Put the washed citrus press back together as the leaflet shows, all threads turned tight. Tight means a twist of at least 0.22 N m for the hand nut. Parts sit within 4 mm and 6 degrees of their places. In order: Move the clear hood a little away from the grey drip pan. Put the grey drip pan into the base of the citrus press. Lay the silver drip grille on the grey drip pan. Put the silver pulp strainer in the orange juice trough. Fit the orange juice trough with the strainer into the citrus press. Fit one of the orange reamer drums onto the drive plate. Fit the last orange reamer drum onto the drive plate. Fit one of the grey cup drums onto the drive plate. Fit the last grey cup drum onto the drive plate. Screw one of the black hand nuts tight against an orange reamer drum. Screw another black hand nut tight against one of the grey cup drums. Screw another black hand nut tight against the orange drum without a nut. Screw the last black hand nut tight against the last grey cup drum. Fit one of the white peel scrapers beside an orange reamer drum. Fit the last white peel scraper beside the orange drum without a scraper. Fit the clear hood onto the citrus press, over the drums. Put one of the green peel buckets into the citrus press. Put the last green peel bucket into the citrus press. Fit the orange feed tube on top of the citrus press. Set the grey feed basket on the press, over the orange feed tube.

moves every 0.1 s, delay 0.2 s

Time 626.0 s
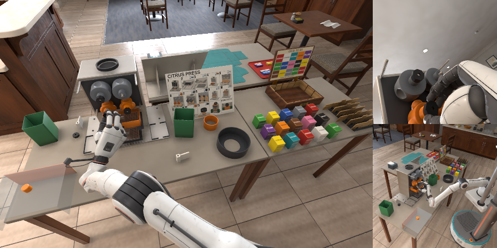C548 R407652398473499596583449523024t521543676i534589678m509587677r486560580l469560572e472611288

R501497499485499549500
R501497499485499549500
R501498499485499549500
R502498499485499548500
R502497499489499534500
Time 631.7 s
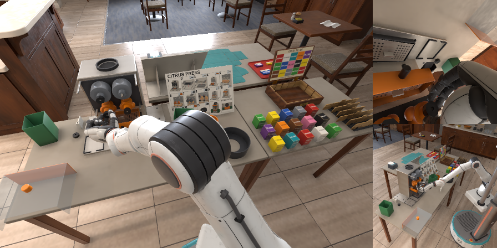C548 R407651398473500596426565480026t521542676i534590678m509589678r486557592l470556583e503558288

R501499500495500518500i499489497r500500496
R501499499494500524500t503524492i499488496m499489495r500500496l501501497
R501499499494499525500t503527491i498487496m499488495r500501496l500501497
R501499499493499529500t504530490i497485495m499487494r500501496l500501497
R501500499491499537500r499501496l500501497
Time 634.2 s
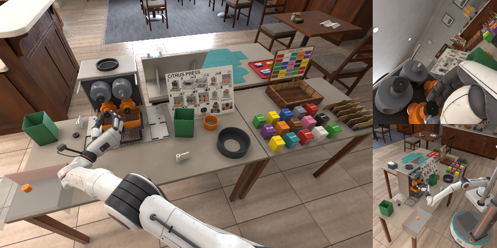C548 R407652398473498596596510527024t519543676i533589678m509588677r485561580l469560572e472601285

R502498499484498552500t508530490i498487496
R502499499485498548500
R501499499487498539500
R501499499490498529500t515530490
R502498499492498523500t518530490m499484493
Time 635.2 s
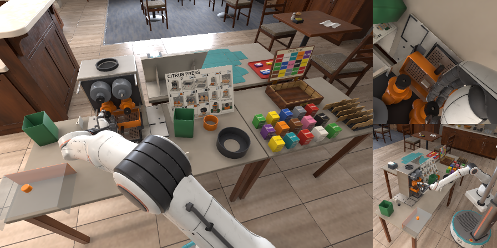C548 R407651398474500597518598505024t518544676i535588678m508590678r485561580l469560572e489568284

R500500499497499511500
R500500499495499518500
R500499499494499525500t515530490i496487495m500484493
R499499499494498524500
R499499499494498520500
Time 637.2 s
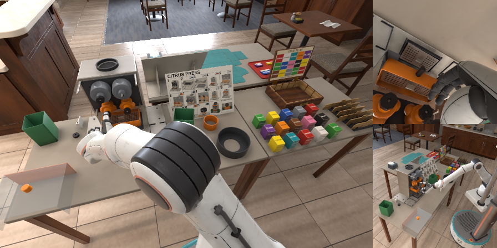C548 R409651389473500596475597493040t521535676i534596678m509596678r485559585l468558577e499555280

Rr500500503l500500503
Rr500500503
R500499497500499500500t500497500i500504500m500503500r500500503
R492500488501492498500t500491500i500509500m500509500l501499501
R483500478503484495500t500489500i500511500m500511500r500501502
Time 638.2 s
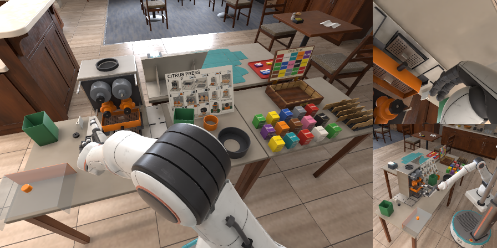C548 R397652373444499583488599493061t521525676i533608678m509608678r486557594l470555585e501552276

R490501487501490497500
R495499494501494498500
hold
hold
hold
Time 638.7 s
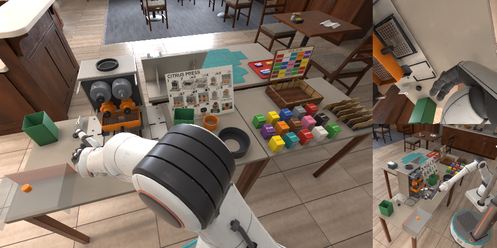C548 R391653365429501570496600494062t521525676i533608678m509608678r486557594l470555585e501552275

R501499499
hold
B499504500
R501499500 B496511500
B493519500
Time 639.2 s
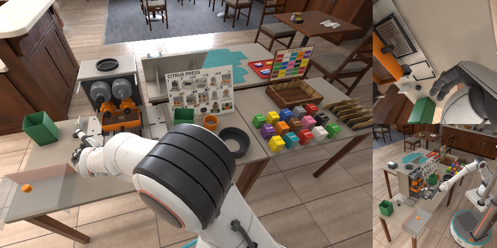C548 R390653365429501570495600494062t521525676i533608678m509608678r486557594l470555585e501552275

B491527500
B489534500
B486541500
B484546500
B482552500
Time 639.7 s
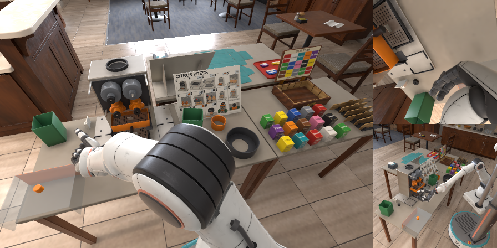C548 R390653365429501570495600494062t521525676i533608678m509608678r486557594l470555585e501552275

B480557500
B479560500
B478563499
B478565499
B477566500
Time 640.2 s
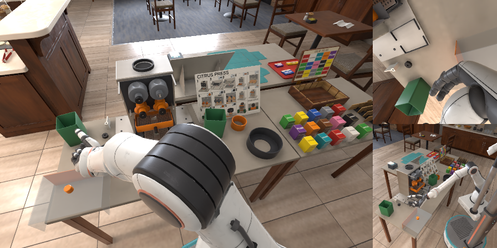C548 R390653365429501570496600494062t521525676i533608678m509608678r486557594l470555585e501552276

B477567500
B477565500
B478564500
B479562500
B480558500
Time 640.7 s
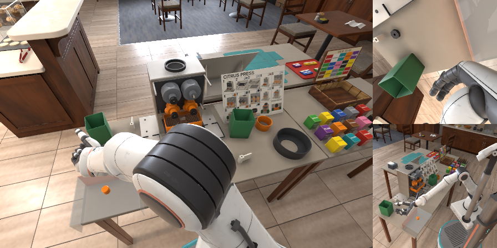C548 R391653365429501570495600494062t521525676i533608678m509608678r486557594l470555585e501551276

B482553500
B483548500
B486541500
B488536500
B490529500
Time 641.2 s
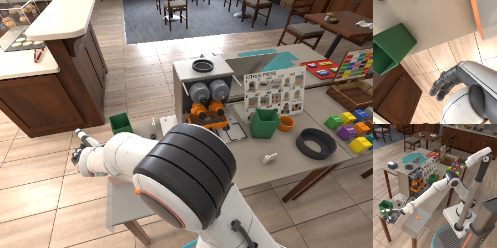C548 R391653365429501570496600494062t521525676i533608678m509608678r486557594l470555585e502551275

B493521500
B495513500
B498506500
hold
hold
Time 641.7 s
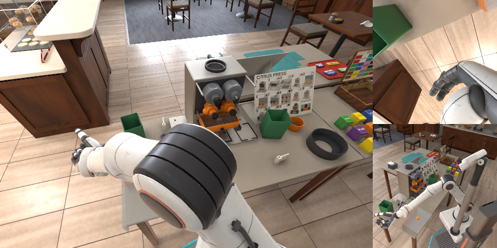C548 R391653365429501570496600494062t521525676i533608678m509608678r486557594l470555585e502551275

hold
hold
R510496497500496497500
R520492495501492493500
R527489494501489490500
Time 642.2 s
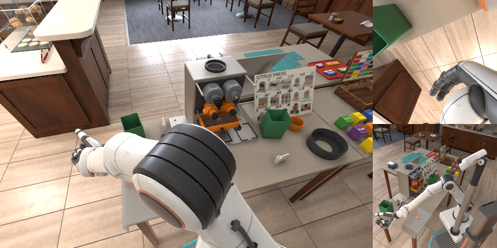C548 R392652364427502568498600494062t521525676i533608678m509608678r486557594l470555585e503550275

R531490495501487487500
R541491496502483483500
R550493498503480478500
R556496503503478474500
R556501510503478472500
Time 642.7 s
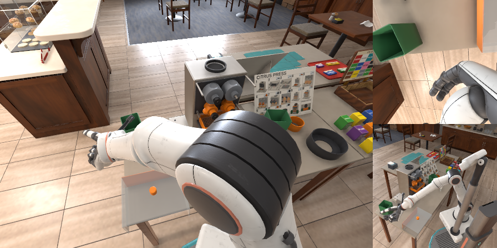C548 R410648360414523545526596501062t521525676i533608678m509608678r486557594l470555585e518541271

R553506517502479470500
R550511523502481469500
R545515529501483469500
R541520534500485468500
R536523538499488469500
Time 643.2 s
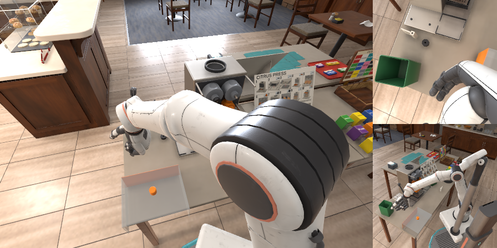C548 R438655368427567513568569524062t521525676i533608678m509608678r486557594l470555585e522542277

R531525538499490472500
R527526538499492474500
R523527537499494477500
R520527536500496480500
R518526534501497482500
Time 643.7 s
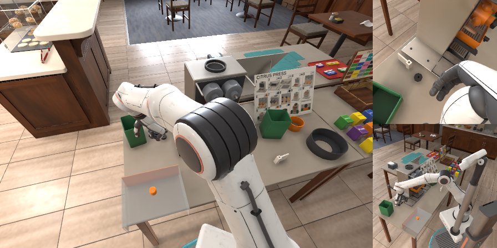C548 R456670387467594499587531538062t521525676i533608678m509608678r486557594l470555585e509559295

R515523530501498485500
R512521525501499488500
R509516519502500492500
R506512514502500494500
R505508511502500495500
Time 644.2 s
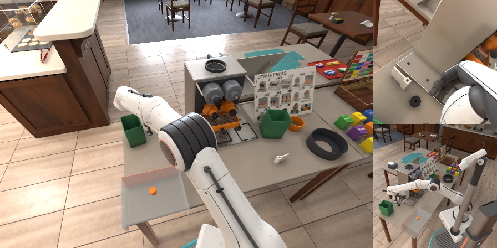C548 R465682402492600498591508541062t521525676i533608678m509608678r486557594l470555585e501579308

R505508509502500496500
R505507508502501497500
R504507507501501497500
R503504505
hold
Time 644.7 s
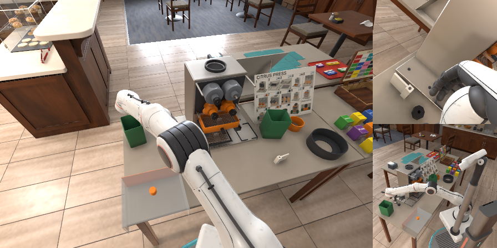C548 R467687408500600500591500541062t521525676i533608678m509608678r486557594l470555585e499589311

hold
hold
hold
hold
R499511499500497500500t500506500i500495500m500495500
R499523499499495500500
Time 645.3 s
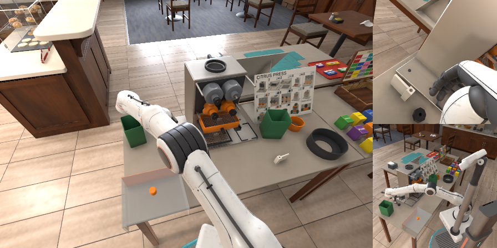C548 R468688409500600500591500541062t521525676i533608678m509608678r486557594l470555585e499590312

R500527499499496500500m500495500
R500521500t500504500i500496500m500495500
R500517499i500496500m500495500
R500515499t500503500i500496500m500495500
R501507499t500503500i500496500m500495500
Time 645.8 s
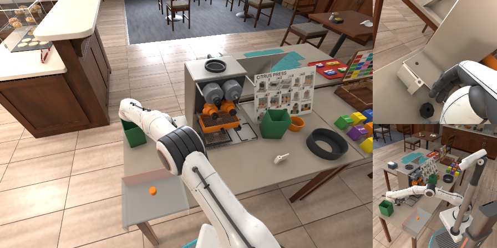C548 R467700409500600499589500545047t521532676i533601678m509600678r486557594l470555585e497596313

R501501499t500503500i500496500m500495500
Rt500503500i500496500m500495500
Rt500504500i500496500m500495500
Rt500504500i500496500m500495500
Rt500504500i500496500m500495500
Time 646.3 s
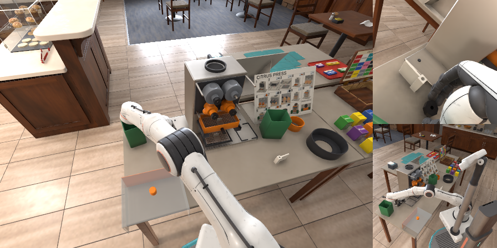C548 R467702409500600499589500545036t521536676i533595678m509592678r486557594l470555585e497597313

Rt500504500i500495500m500495500
Rt500504500i500495500m500495500
Rt500504499i500498499m500498499
Rt501516496i499494498m499494497r500500496l500501497
Rt503528491i498489496m499489494l501500496
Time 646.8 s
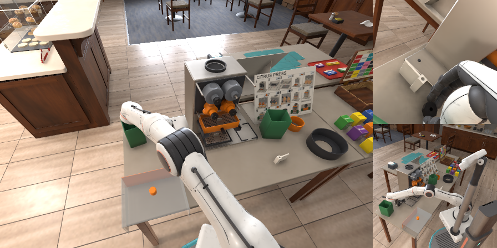C548 R467702409500600499589500545028t521539677i534590678m509587678r486557594l470555585e497597313

Rt503530490i498486496m499487494r500500496l501501496
Rt503529490i498484495m500486494r500500496l501501496
Rt503528491r500500496
Ri497483495r499500496l500501497
Rr499501496l500501497
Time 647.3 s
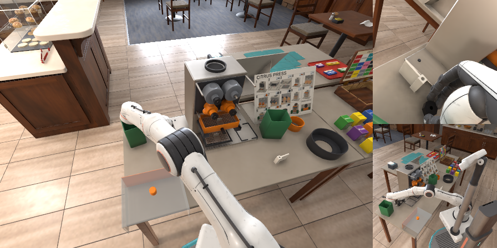C548 R467702409500600499589500545024t521543676i534591678m509586677r486557587l470557579e497597313

hold
Rm499487495r500501496l500501497
hold
Rr500501497l500501497
hold
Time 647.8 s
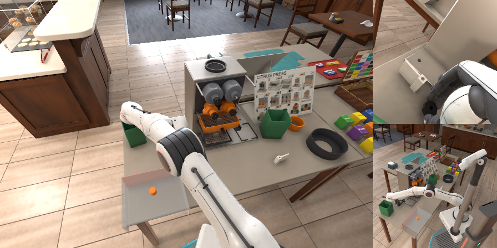C548 R467702409500600499589500545024t521543676i534590678m508585677r486558582l469559574e497597313

Rr500502498
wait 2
R501485498500498500500m500488495r499502499
R503472497499497499500
R507468493496492497500
R512476489493485494500
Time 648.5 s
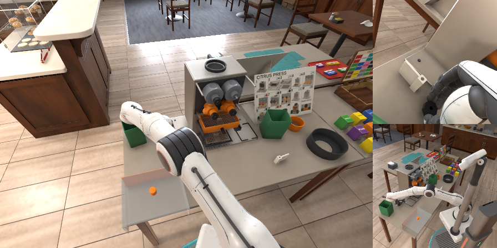C548 R468696409500600499588500548024t521543676i534590678m509585677r486561579l469559572e498592312

R518480485490477492500
R522482480488472490500
R525483478487469489500
R525482478487467488500
R526482478487466488500
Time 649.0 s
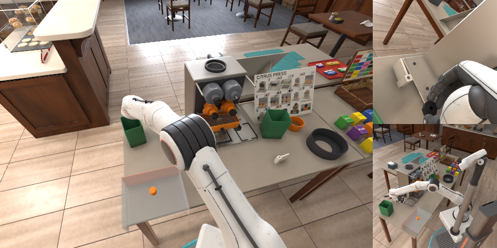C548 R477686401517597485564501577024t521543676i534590678m509585677r485561579l469559572e504573306

R526483478487466488500
R526483478488466488500
R526483479489466488500
R527482480489466488500
R527482481490466488500
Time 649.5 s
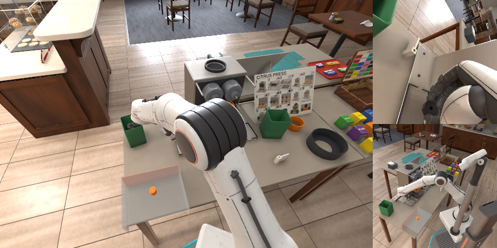C548 R494676389553584487498516599024t521543676i534590678m509585677r485561579l469559572e514555294

R527482482491465487500
R528482482492465487500
R529482483493466487500t504528491i497483494
R530482485494466486500
R531482486495466485500
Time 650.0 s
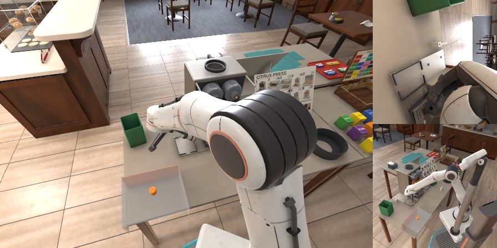C548 R508667382570569515448536577024t521543676i534590678m509585677r485561579l469559572e528541279

R532481487496466485500
R534480490498466485500
R535480492500466484500
R536480495502467483500
R537479498504468481500
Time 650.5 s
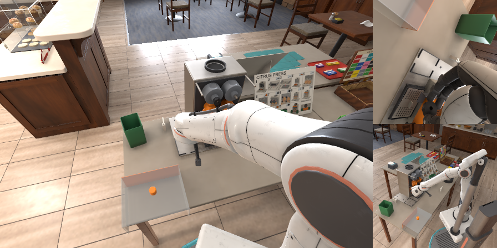C548 R525656378563551559425559529024t522543676i534590678m509585677r485561579l469559572e542533260

R537478501506470480500
R537478504508471479500
R536478507508472479500
R534479510508474478500
R532480512509476478500
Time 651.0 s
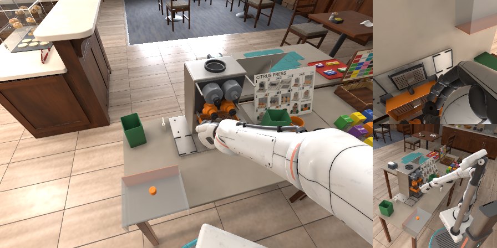C548 R543641381524522595448585493024t522543676i534590678m509585677r485561579l469559572e548532244

R532479514510476477500
R530480516510478478500
R527482518510480479500
R520485519508485484500
R512490519506490489500
